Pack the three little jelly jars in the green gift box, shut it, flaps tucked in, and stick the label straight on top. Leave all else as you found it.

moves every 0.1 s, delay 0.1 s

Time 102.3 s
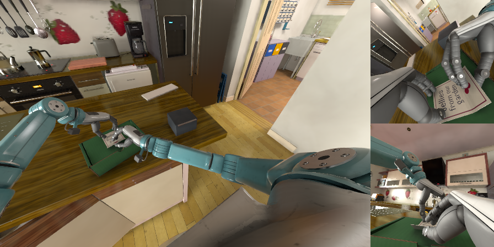C543 R426606337413550496462438568016t513530624i520560626m505560625e547605304 L413608352501600503449503414040t515481624i521426625m505426625e410563261 E468543

hold
hold
R500499500499500499500t503498501
R499499500494500495500t503499501
R499499501489500490500t504500501e503477530
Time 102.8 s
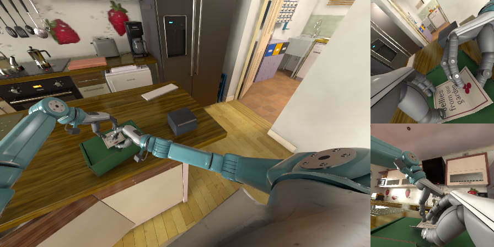C543 R426606337415552495460441571019t514527624i521561626m505561625e547604307 L413608352501600503449503414040t515481624i521426625m505426625e410563261 E468543

R499499501487500487500
R499500502487500487500t503498501i500501500m499502500
R499500501487500487500
R499499501487500487500t500499500m500501500
R500499500487500488500t498503499
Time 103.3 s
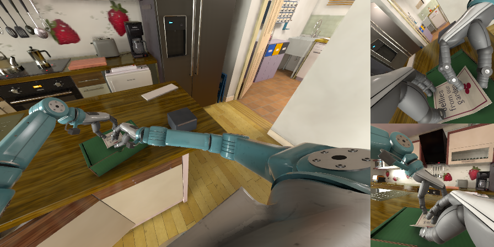C543 R426606337429567480450471581021t517526625i521562626m504563625e545590321 L413608352501600503449503414041t515481624i521426625m505426625e410563262 E468543

R502499499488500489500t498504499
R503497497490499490500
R503497496492499492500e496484510
R502501496495500495500e497491506 Lt500499501
R501506498497500497500
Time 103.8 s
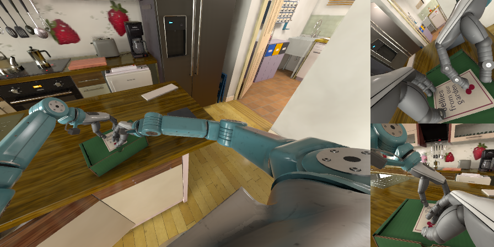C543 R428606335440574468447493584018t515530624i521562626m504563625e543582327 L413608352501600503449503414041t515481624i521426625m505426625e410563262 E468543

R500505499
Lt500499500
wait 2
R504490502
R511480506m499500500
R522481518
